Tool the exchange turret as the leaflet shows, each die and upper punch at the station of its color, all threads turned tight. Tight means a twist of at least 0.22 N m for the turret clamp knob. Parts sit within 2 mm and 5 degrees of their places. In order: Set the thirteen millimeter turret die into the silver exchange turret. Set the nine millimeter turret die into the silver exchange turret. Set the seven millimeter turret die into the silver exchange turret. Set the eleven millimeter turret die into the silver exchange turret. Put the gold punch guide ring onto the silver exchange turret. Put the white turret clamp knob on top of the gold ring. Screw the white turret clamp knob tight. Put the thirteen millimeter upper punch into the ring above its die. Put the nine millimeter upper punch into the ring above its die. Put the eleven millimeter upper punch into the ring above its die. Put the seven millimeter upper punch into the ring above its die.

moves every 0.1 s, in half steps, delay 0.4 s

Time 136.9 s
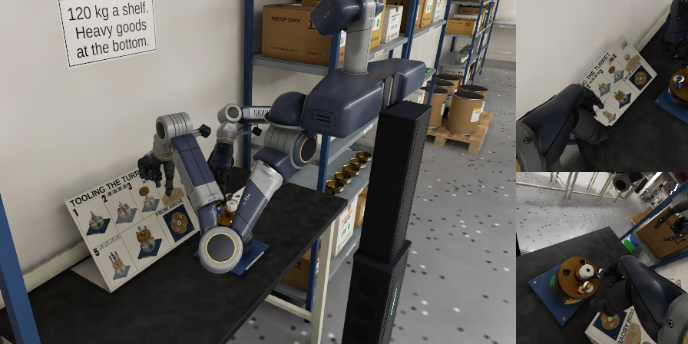C526 R479666569500600500478500402028t515517625i515576625m506543573r490540562l479539558e551626632 L439638508500600500564500423024t515481625i515426625m506457574r490460566l479461560e484638438

R535502599502520498500e564502515
R533502600500520500500e561500511
R532500598500520500500e556500508
R534500597500520500500e550498505
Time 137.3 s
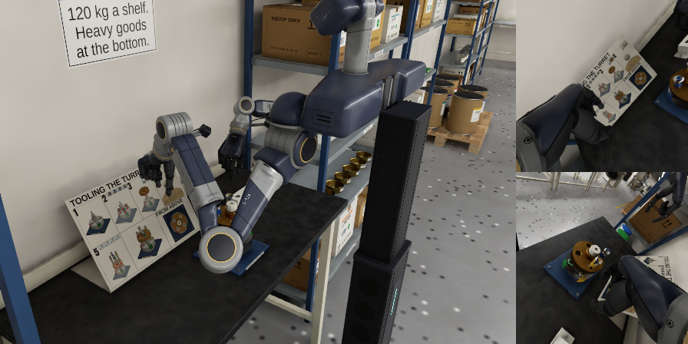C526 R486666591500600500464499407029t515517625i515577625m506543574r490540565l479539559e567627638 L439638508500600500564500423024t515481625i515426625m506457574r490460566l479461560e485638438

R534502597502520500500e545496504
R534502597502520500500e539494503
R532502598500520500500e531492502
R532502598500520500500e525492504
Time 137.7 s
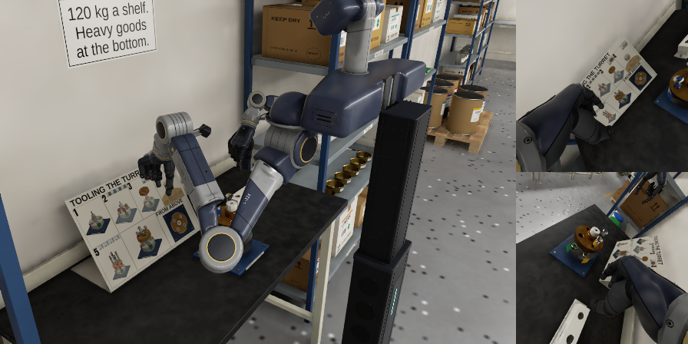C526 R492666610500600499451499413029t515517625i515577625m506543574r490540566l479539559e577627639 L439638508500600500564500423024t515481625i515426625m506457574r490460566l479461560e484638438

R534506595502520500500e521492502
R531518592502518500500e513496502
R530530588500516500500e506500499
R526544573500514500500e499508496
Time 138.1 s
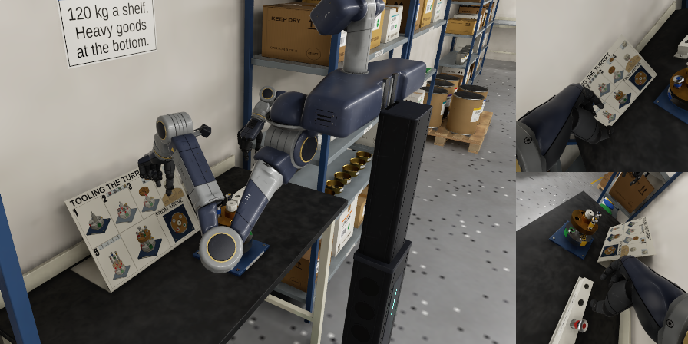C526 R500667634500600499437499422029t515517625i515577625m506543574r490540566l479539559e588626640 L439638508500600500564500423024t515481625i515426625m506457574r490460566l479461560e484638438

R518552552502512500500e497512494
R511546526502510500500
R505532507
R502514500502502500500
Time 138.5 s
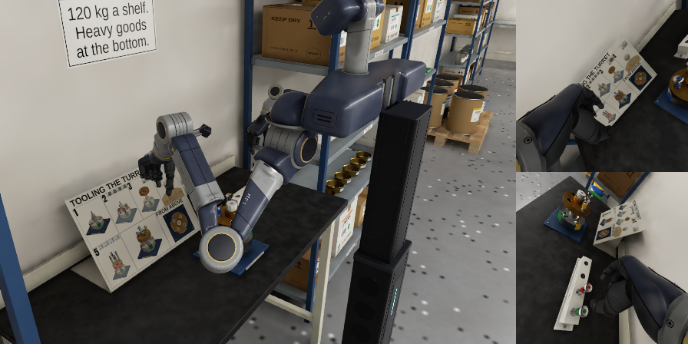C526 R506672654500600499427499431029t515517625i515577625m506543574r490540566l479539559e590626640 L439638508500600500564500423024t515481625i515426625m506457574r490460566l479461560e484638438

R502504498
hold
hold
R503508495t500505500i500496500
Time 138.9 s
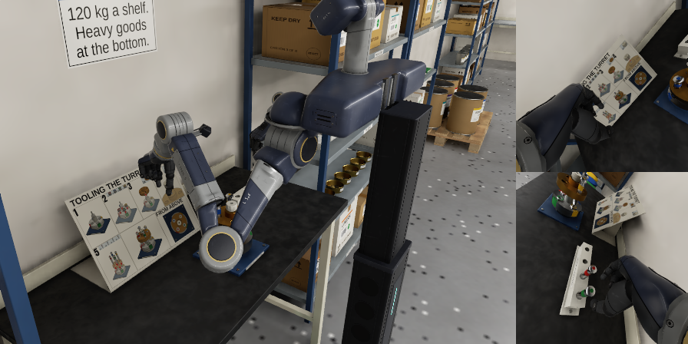C526 R508680660500600500424500435029t515517625i515577625m506543574r490540566l479539559e590628639 L439638508500600500564500423024t515481625i515426625m506457574r490460566l479461560e484638438

R505520493i500495500
R505526495t500505500i500495500
R506526497t500505500i500495500
R504520497t500504500i500495500
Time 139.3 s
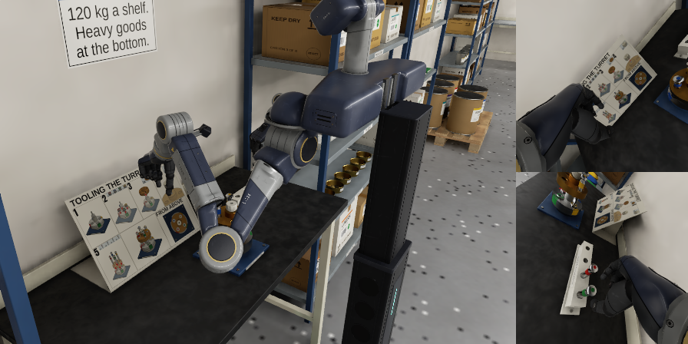C526 R508681660500600500423500436029t515517625i515577625m506543574r490540566l479539559e590629638 L439638508500600500564500423024t515481625i515426625m506457574r490460566l479461560e484638438

R502514498t500505500i500495500
Rt500505500i500495500
Rt500505500i500495500
Rt500505500i500495500
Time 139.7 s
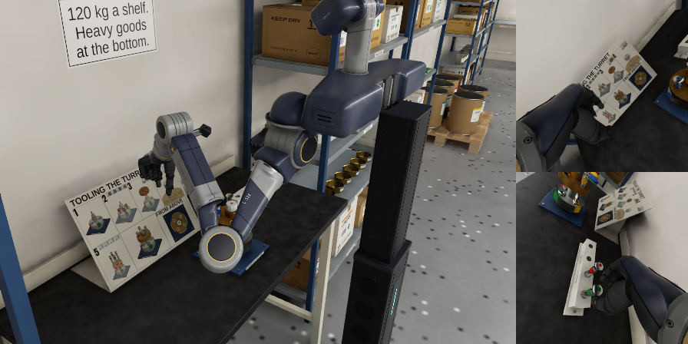C526 R509687659500600500423500436018t515524625i515570625m506543574r490540566l479539559e590632637 L439638508500600500564500423024t515481625i515426625m506457574r490460566l479461560e484638438

R502498500498498500500t500501499i500498499
Rt501507498i501493498m500500499r500500499l500500499
Rt501512496i502488496m500500497r500500497l500500497
Rt501515496i502486496l501500497
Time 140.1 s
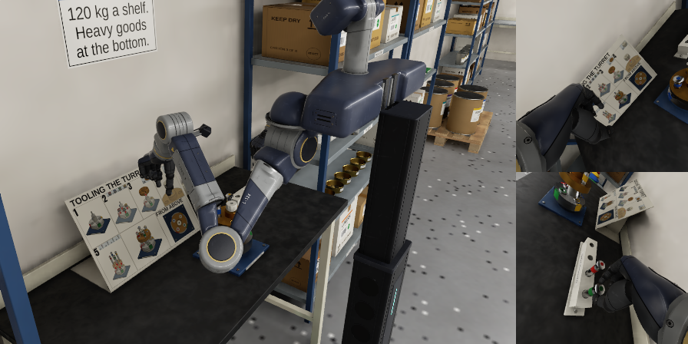C526 R509688659500600500423500436011t515528625i515565626m506543574r490540566l479539559e590632637 L439638508500600500564500423024t515481625i515426625m506457574r490460566l479461560e484638438

R502496498502498500500m500500497r500500497
R502490498m500500497r500500497l501501498
R502480498m500500497l500500498
R502464500m500500497r500500497l500500498e506480509
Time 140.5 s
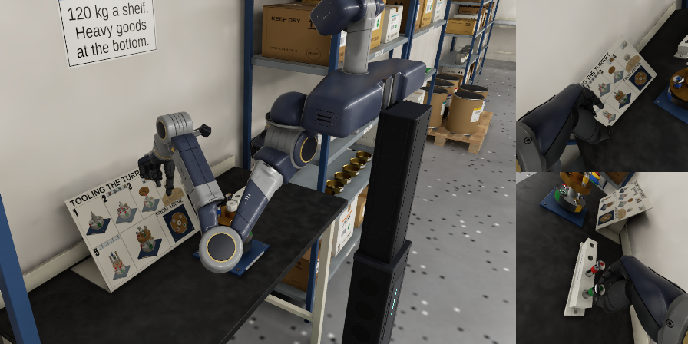C526 R509688659500600499424500435010t515529624i515564625m506544572r490540564l478539557e589632637 L439638508500600500564500423024t515481625i515426625m506457574r490460566l479461560e484638438

R502450500m500500497r500500497l500500498
R501434496
R502424487500496500500m500500497r500501498l500501498
R496428458500490502500
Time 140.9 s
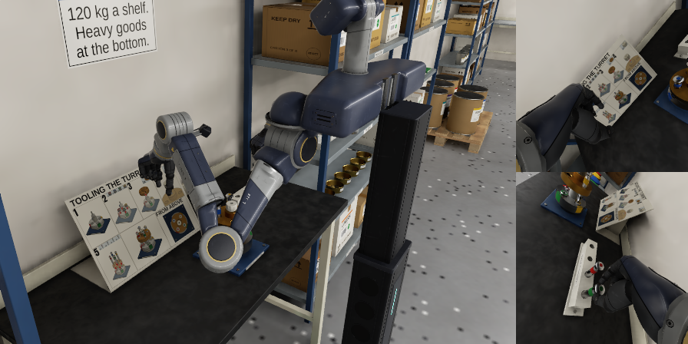C526 R509686659500600500425500434010t515529624i515564625m507544568r490540561l479540555e589631637 L439638508500600500564500423024t515481625i515426625m506457574r490460566l479461560e484638438

R492438424498486500500e509486504
R490452402498482500500m500501498r499501499l500501499e505492503
R489462394500480500500e496498501
R488470392500478500500e488502500
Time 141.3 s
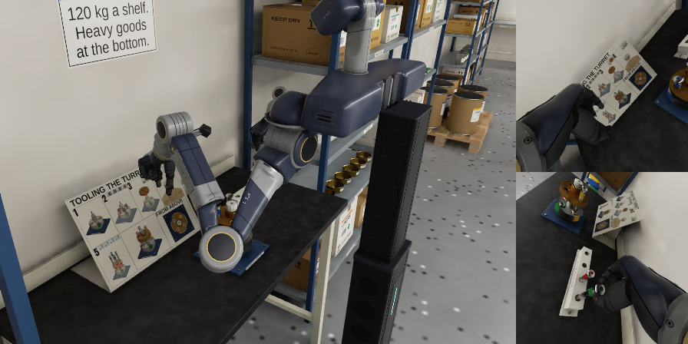C526 R508672657500600500426500433010t515529624i515564625m507544565r491540558l479540552e591626639 L439638508500600500564500423024t515481625i515426625m506457574r490460566l479461560e484638438

R488472392500476500500r500502499e480500504
R488474392498476500500e472498505
R488474392498476500500e466496504
R488474392500476500500e458496504
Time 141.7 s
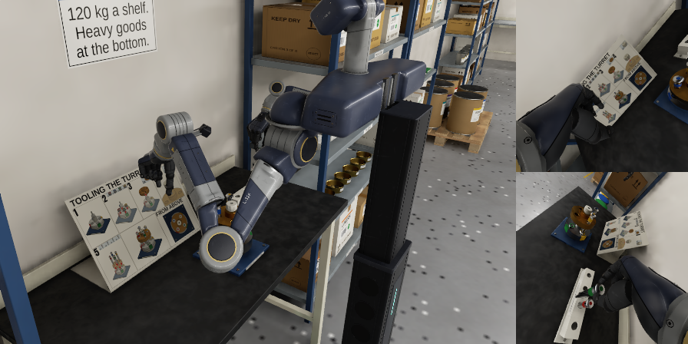C526 R505662633500600500438500422010t515529624i515564625m507545563r490541557l478542551e592625640 L439638508500600500564500423024t515481625i515426625m506457574r490460566l479461560e485638438

R488474392500476500500e450494503
R488474392498476500500e443492502
R488474392498476500500e435490500
R490476392500476500500e428488497
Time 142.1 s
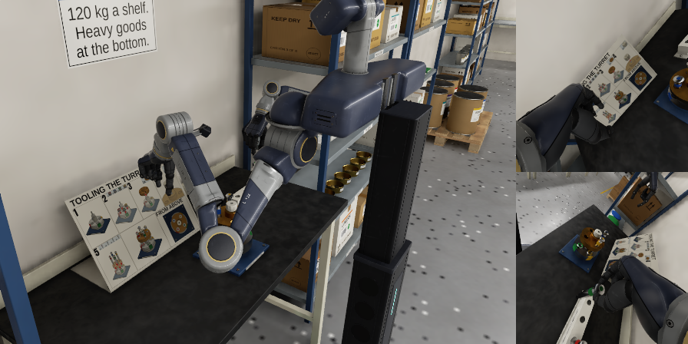C526 R503657613500600500451500413010t515529624i515564625m507545563r490543556l478542551e588624641 L439638508500600500564500423024t515481625i515426625m506457574r490460566l479461560e484638438

R488474392500478500500e423488492
R489476394498480500500e420484486
R489480398498480500500e421484482
R492488410500482500500e427488477
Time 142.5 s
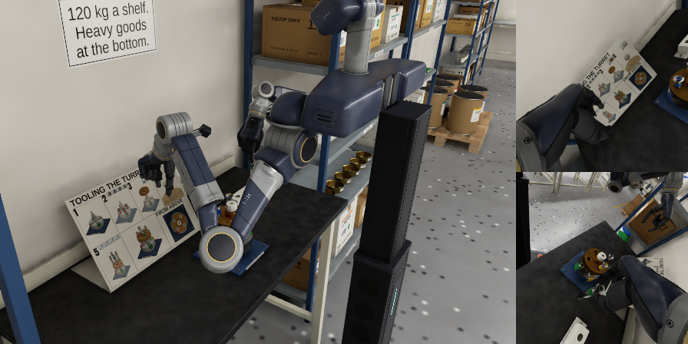C526 R500652589500600500468500405010t515529624i515564625m507545563r490543556l478542551e575623641 L439638508500600500564500423024t515481625i515426625m506457574r490460566l479461560e484638438

R490494423498486502500e436494473
R491504443498490502500e455500478
R493512463500494500500e468504481
R496516480500496500500e486508490
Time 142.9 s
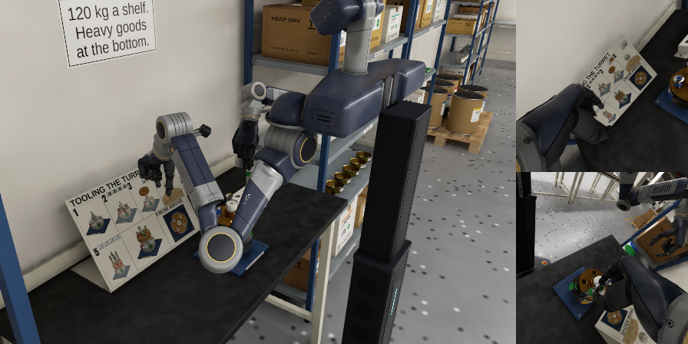C526 R496648564501600500485500401010t515529624i515564625m507545563r490543556l478542551e554618637 L439638508500600500564500423024t515481625i515426625m506457574r490460566l479461560e484638438

R501516494e497508494
hold
R502500502
hold
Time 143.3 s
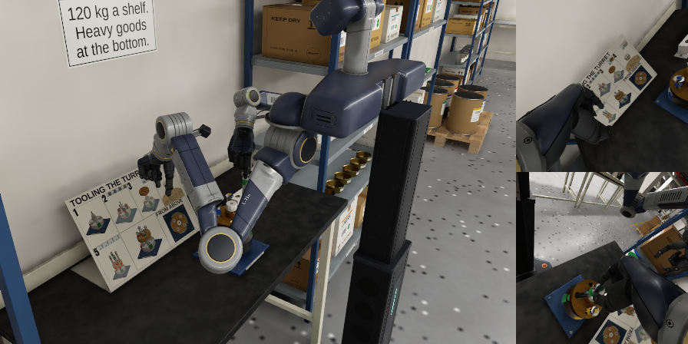C526 R494650555501600500490501400010t515529624i515564625m507545563r490543556l478542551e547618633 L439638507500600500564500423024t515481625i515426625m506457574r490460566l479461560e484638438

hold
R503500495
R502504491
R502506491
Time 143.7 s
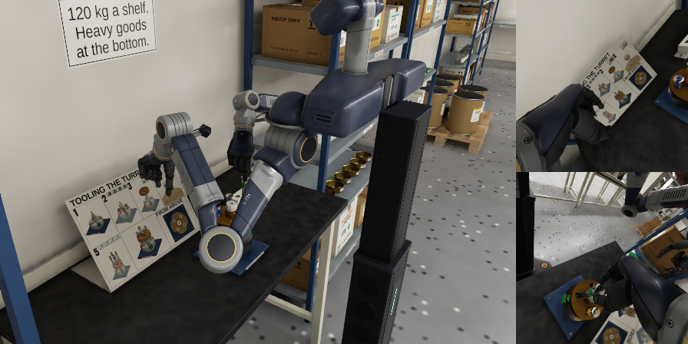C526 R494652555500600500491500400010t515529624i515564625m507545563r490543556l478542551e547620632 L439638508500600500564500423024t515481625i515426625m506457574r490460566l479461560e484638438

R504508497
R504510499
R504512501
R505516503
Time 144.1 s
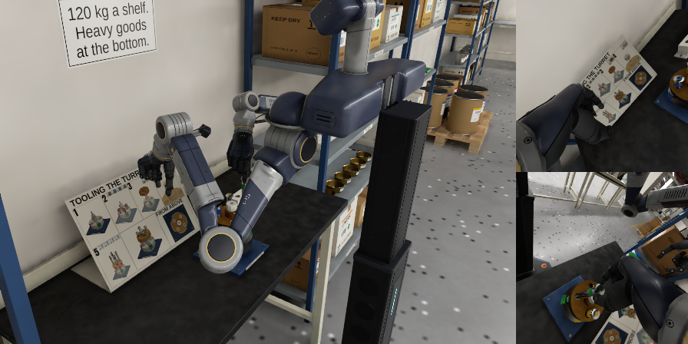C526 R494653554500600500491500400010t515529624i515564625m507545563r490543556l478542551e546620632 L439638508500600500564500423024t515481625i515426625m506457574r490460566l479461560e485638438

R505520503
R504524501
R502526502
R502528502
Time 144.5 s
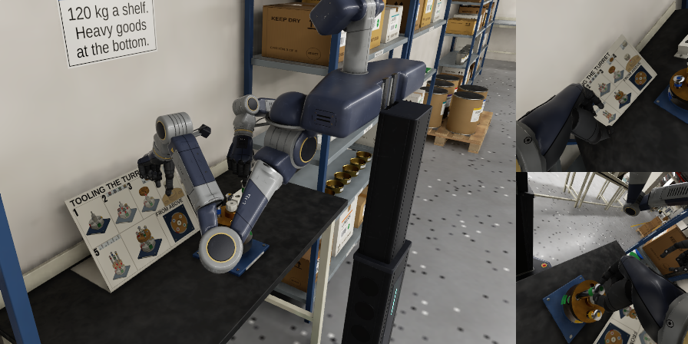C526 R494656554500600500491500400010t515529624i515564625m507545563r490543556l478542551e547621632 L439638508500600500564500423024t515481625i515426625m506457574r490460566l479461560e485638438

R504528499e506510499
R504528499e506508499
R502526502e508512499
R502522502e506512497
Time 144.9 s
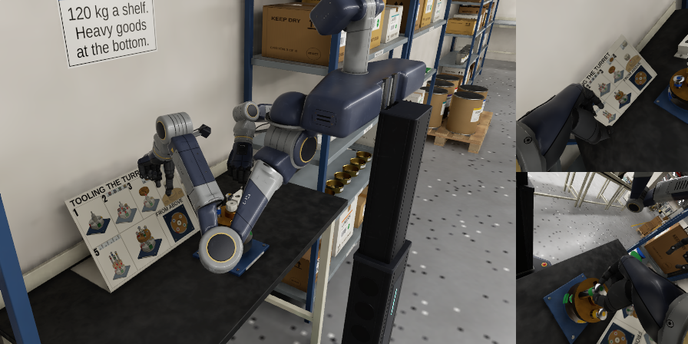C526 R494662554500600500491500400010t515529624i515564625m507545563r490543556l478542551e549626631 L439638508500600500564500423024t515481625i515426625m506457574r490460566l479461560e485638438

R504518499e504510497
R504514499e504506499
R504512501
R502512502
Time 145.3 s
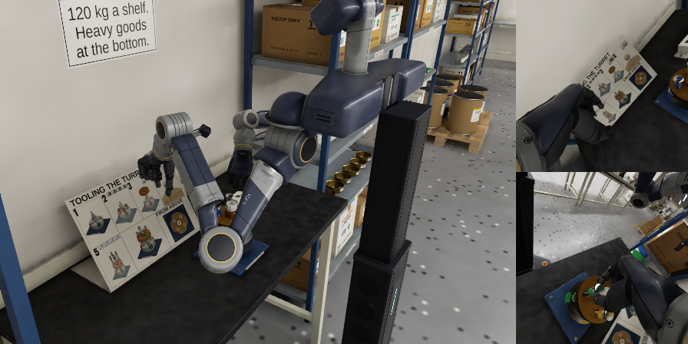C526 R494668554500600500491500400010t515529624i515564625m507545563r490543556l478542551e550627630 L439638508500600500564500423024t515481625i515426625m506457574r490460566l479461560e484638438

R502510500
R504504499
hold
hold
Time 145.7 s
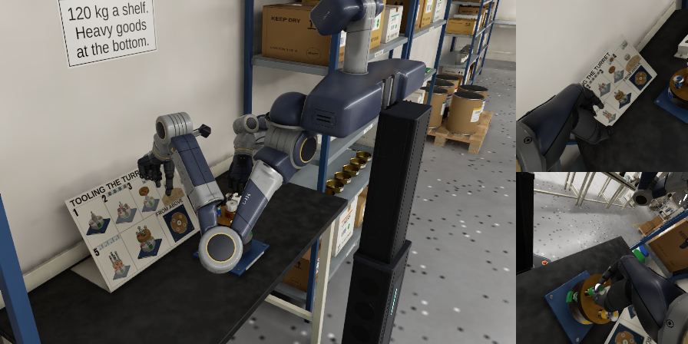C526 R494672554500600500491500400010t515529624i515564625m507545563r490543556l478542551e551629630 L439638508500600500564500423024t515481625i515426625m506457574r490460566l479461560e484638438

hold
R502500500t501510497i501490497
Rt500504499i500497499
Rt500499500i500501500
R504496501500502500500t500498500i500502500
R503484506500504500500t500497500i500503500
R503472514500506500500t500496500i500504500
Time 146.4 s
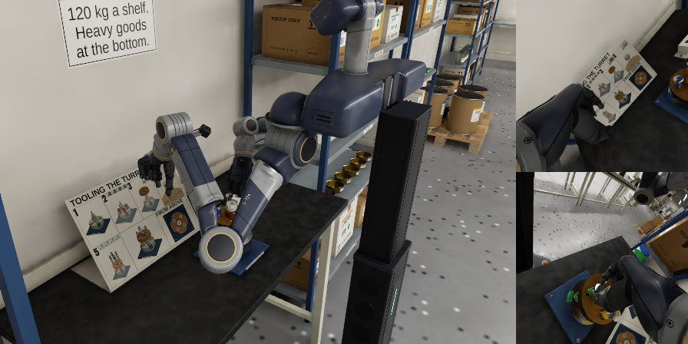C526 R494673554500600500491500400011t515528624i515565625m507545563r490543556l478542551e551630630 L439638508500600500564500423024t515481625i515426625m506457574r490460566l479461560e484638438

R505470540500512500500t500490500i500510500m500499505r500500503l500499501
R509476572500520500500m500499506r500499504l500498505e552490529
R511488596500526500500m500500506r500498507l500499504e573496531
R511498606500530500500i500502500m499500506l500499503e582500528
R510506610500534500500m499500505r500500503l500500502e583504519
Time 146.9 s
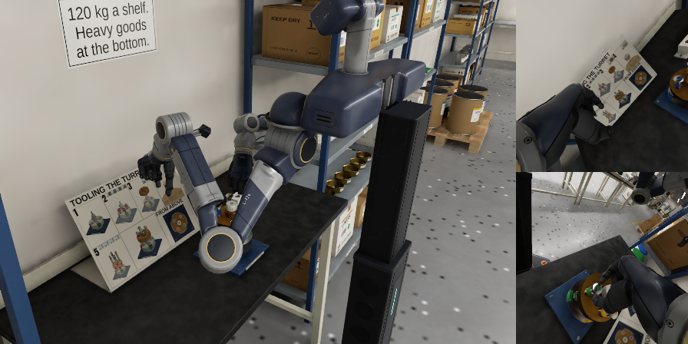C526 R494669556500600500487500401017t515525624i515569625m507545563r490543556l478542551e554629632 L439638507500600500564500423024t515481625i515426625m506457574r490460566l479461560e484638438

R508510610500536500500m500500504r500500502e577504512
R508512608500536500500r500500502l501500502e572506505
R510510608502536500500e563504501
R510510608502538500500l500500502e557502500
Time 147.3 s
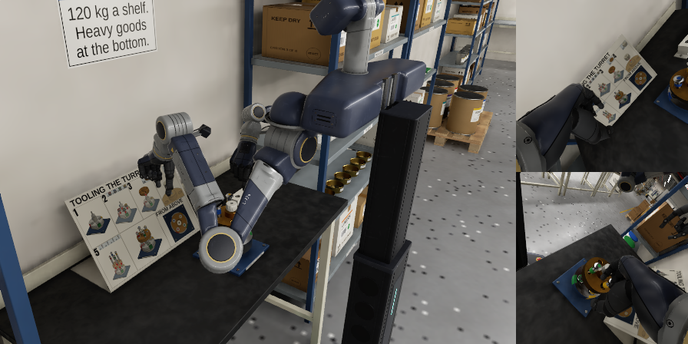C526 R495667574500600500470500405028t515517624i515576625m506544570r490541563l478540555e566628637 L439638508500600500564500423024t515481625i515426625m506457574r490460566l479461560e484638438

R510510608500538500500r500499501l500500502e548502497
R508510608500536500500e540500497
R508512608500536500500e532498496
R510514608502534500500e524500498
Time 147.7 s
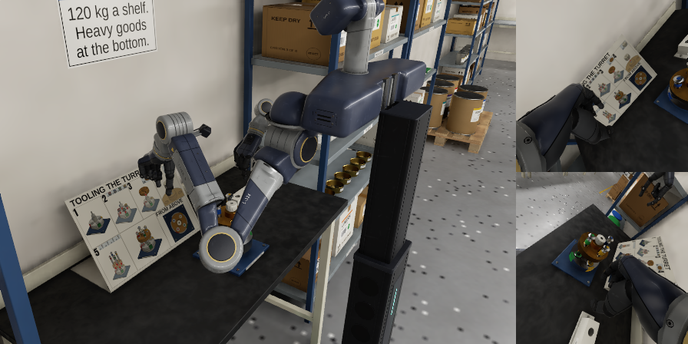C526 R497670601500600500442500419029t515517624i515576625m506544574r490541565l479540558e586630638 L439638508500600500564500423024t515481625i515426625m506457574r490460566l479461560e484638438

R509518606502532500500e516502497
R508524596500530500500e508502499
R507528582500526500500e504504497
R506528554502516500500e499506496
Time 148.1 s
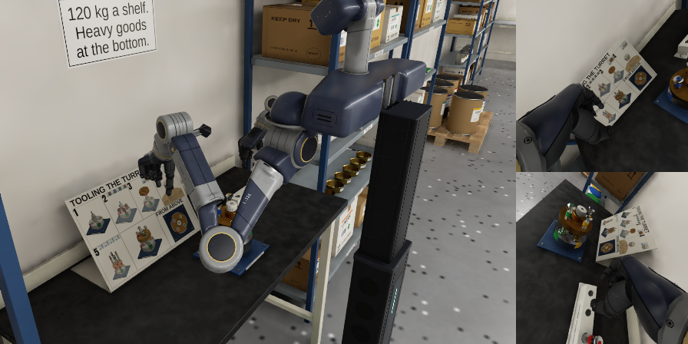C526 R499673625500600499422499438029t515517624i515576625m506544574r490540566l478540560e594630637 L439638508500600500564500423024t515481625i515426625m506457574r490460566l479461560e484638438

R505524526502510500500e499506496
R501514508
R502504500
hold
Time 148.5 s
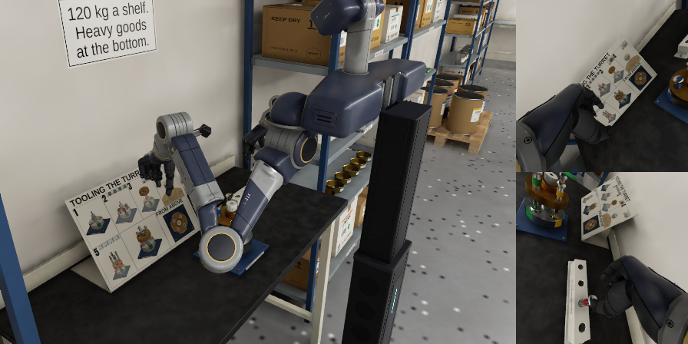C526 R500678645500600499411500455029t515517624i515576625m506544574r490540566l478540560e595631637 L439638508500600500564500423024t515481625i515426625m506457574r490460566l479461560e484638438

hold
R503510495t500504500i500496500
R505522495500500502500t500505500i500495500
R505528495t500505500
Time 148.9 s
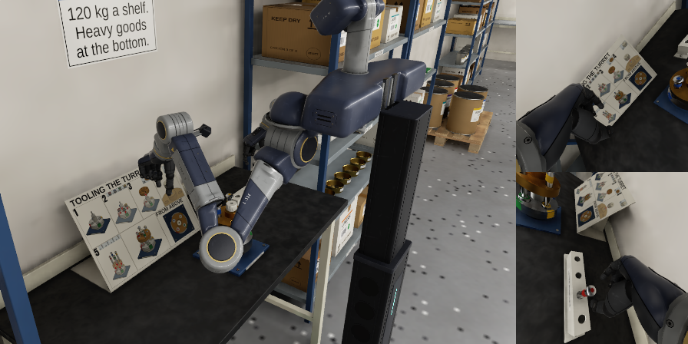C526 R500681647500600500409500458029t515517624i515576625m506544574r490540566l478540560e595631636 L439638508500600500564500423024t515481625i515426625m506457574r490460566l479461560e484638438

R504526497t500504500i500495500
R502520498t500504500i500495500
R502514498t500504500i500495500
Rt500504500i500495500
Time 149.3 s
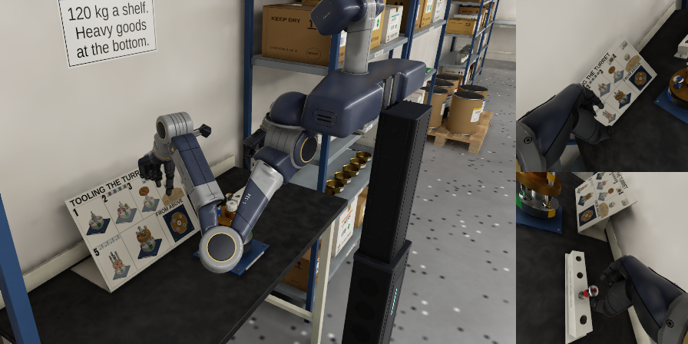C526 R500683646500600500409500458024t515519624i515573625m506544574r490540566l478540560e596633635 L439638508500600500564500423024t515481625i515426625m506457574r490460566l479461560e484638438

Rt500504500i500495500
R502498498500498500500t500504500i500495500
Rt500504500i500497500
Rt500504499i500495499
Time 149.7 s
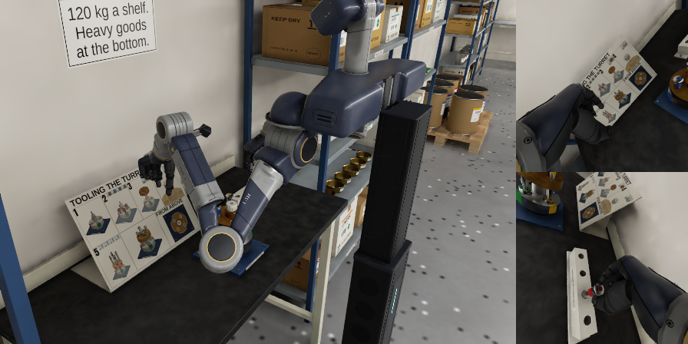C526 R501688646500600500409500458017t515524624i515568625m507544574r490540566l478540560e595635634 L439638508500600500564500423024t515481625i515426625m506457574r490460566l479461560e484638438

R502500500500498500500t501509498i502490497m500500497r500500497l501500498
Rt501514496i502485495
R502498500m500500497r500500497l501500497
R502490500t501515496i502486496m500500497r500500497
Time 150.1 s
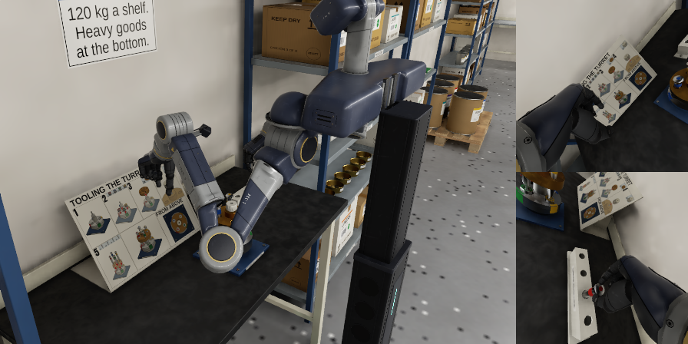C526 R501688646500600500410500457012t515527625i515565626m507544574r490540566l478540560e595635634 L439638508500600500564500423024t515481625i515426625m506457574r490460566l479461560e484638438

R502480500m500500497r500500497l500500498
R502464498m500500497r500500497l500500498
R502450498e503476514
R502432498m500500497r500501497l500501498e501468518
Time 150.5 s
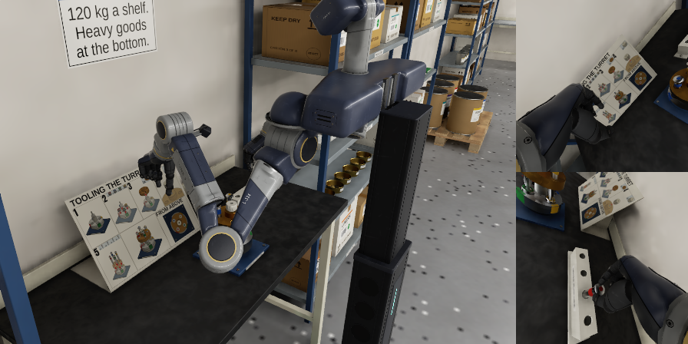C526 R501688646500600500410500456010t515528624i515563625m507544571r490540563l479540557e595635634 L439638508500600500564500423024t515481625i515426625m506457574r490460566l479461560e484638438

R503420495e502462520
R499406486m500500497r500501498l500501498e500458520
R497400474e498456521
R495404452m500501498r499501498l500501498e495458519
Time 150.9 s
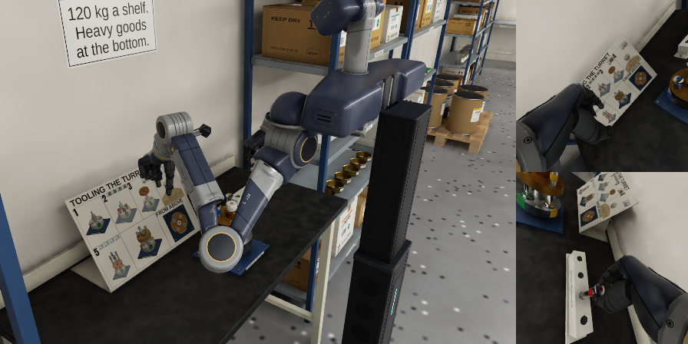C526 R500682646500600500410500456011t515528624i515563625m507544568r490540560l479540555e596633635 L439638508500600500564500423024t515481625i515426625m506457574r490460566l479461560e484638438

R491416430e491464516
R486432413e484472513
R486446403r500502499e480474512
R485460397
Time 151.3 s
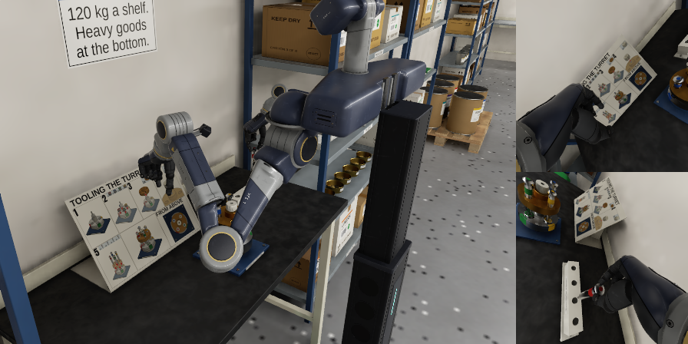C526 R500660642500600500410500457011t515528624i515563626m507544564r490541557l478541552e596622641 L439638508500600500564500423024t515481625i515426625m506457574r490460566l479461560e484638438

R484470393
R484476393
R484476393e445474508
R484474391e436468508
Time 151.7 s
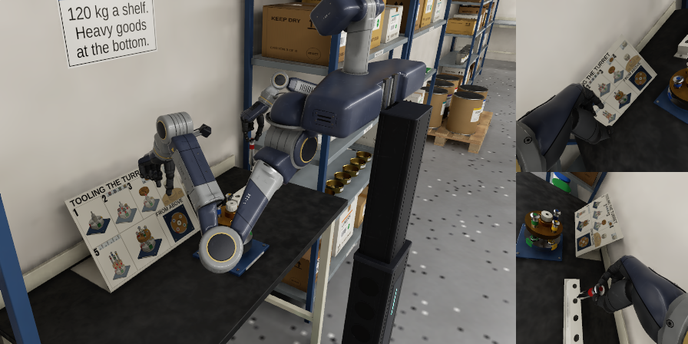C526 R497648626500600500410500456011t515528624i515563626m507545563r490542556l478542551e594617643 L439638508500600500564500423024t515481625i515426625m506457574r490460566l479461560e484638438

R484474391e425470504
R484476393500502500500e416472497
R484476393e409470490
R486474393e401466480
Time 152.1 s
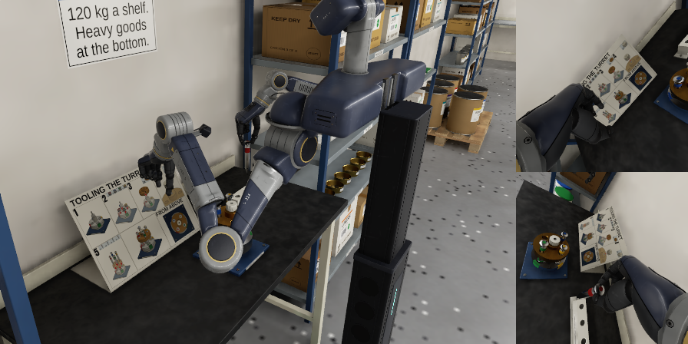C526 R493642603500600500410500457011t515528624i515563626m507545563r490543556l478542551e585613645 L439638508500600500564500423024t515481625i515426625m506457574r490460566l479461560e484638438

R486476393498500500500e402464473
R484478393e399464462
R486484393e399468449
R489504396e408480444
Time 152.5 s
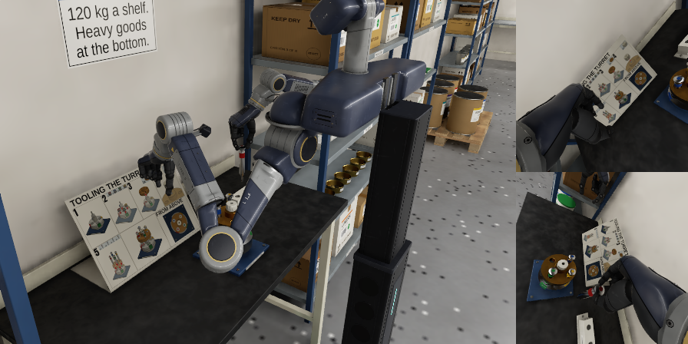C526 R489637579500600501410500457011t515528624i515563626m507545563r490543556l478542551e566606644 L439638508500600500564500423024t515481625i515426625m506457574r490460566l479461560e485638438

R495526405500502500500
R500548435
R506562468498500500500
R511558492
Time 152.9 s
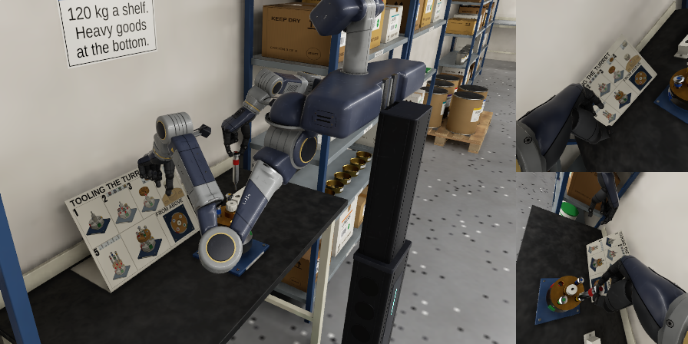C526 R485633553500600500410500457011t515528624i515563626m507545563r490543556l478542551e539597632 L439638508500600500564500423024t515481625i515426625m506457574r490460566l479461560e485638438

R511546504e509526504
R509532504e507514505
R506520501
R504508499
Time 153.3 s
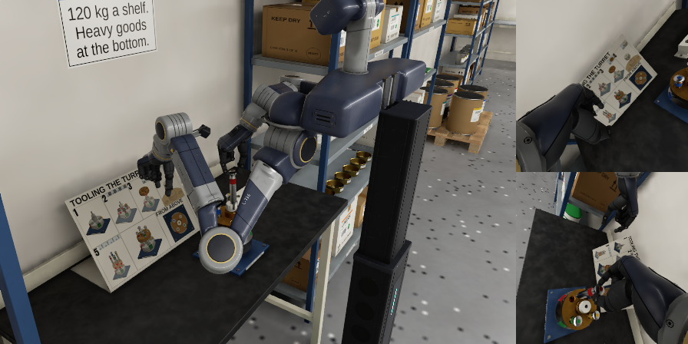C526 R484645540500600500409501458011t515528624i515563626m507545563r490543556l478542551e533603627 L439638507500600500564500423024t515481625i515426625m506457574r490460566l479461560e485638438

hold
hold
hold
hold
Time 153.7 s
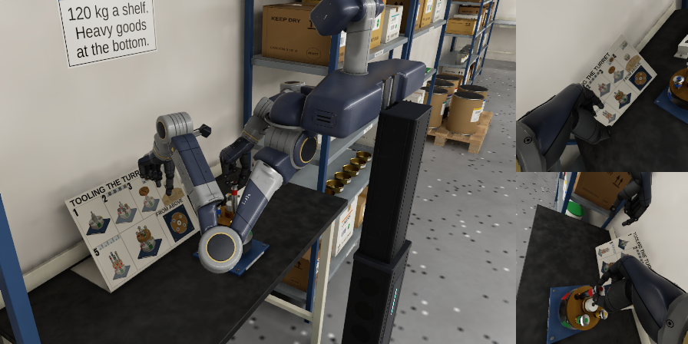C526 R485651541500600500409500458011t515528624i515563626m507545563r490543556l478542551e534606627 L439638508500600500564500423024t515481625i515426625m506457574r490460566l479461560e484638438

hold
R502498502
hold
R504498501
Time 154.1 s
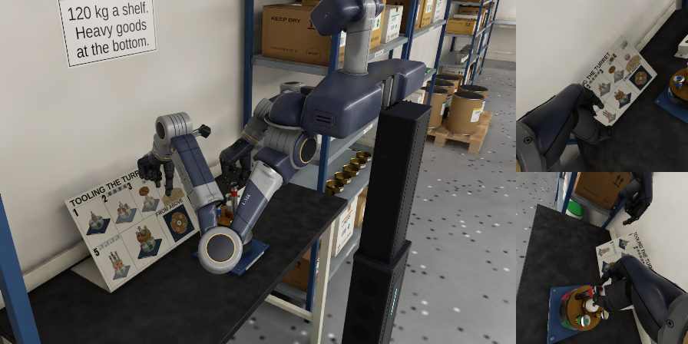C526 R485652541500600500409500458011t515528624i515563626m507545563r490543556l478542551e534606627 L439638507500600500564500423024t515481625i515426625m506457574r490460566l479461560e484638438

hold
hold
hold
R500502498
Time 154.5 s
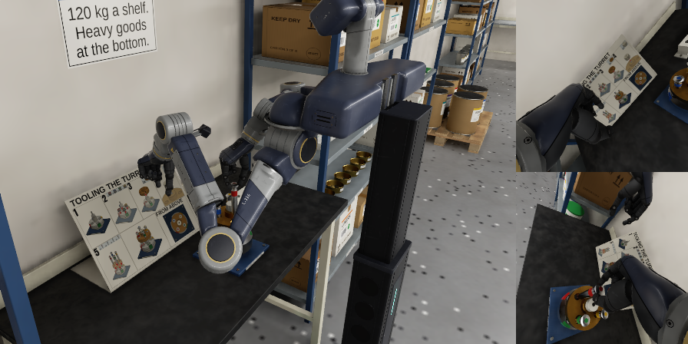C526 R485652541500600500409500458011t515528624i515563626m507545563r490543556l478542551e534606628 L439638508500600500564500423024t515481625i515426625m506457574r490460566l479461560e484638438

R497506496
R500510498
R502512500
R504514501
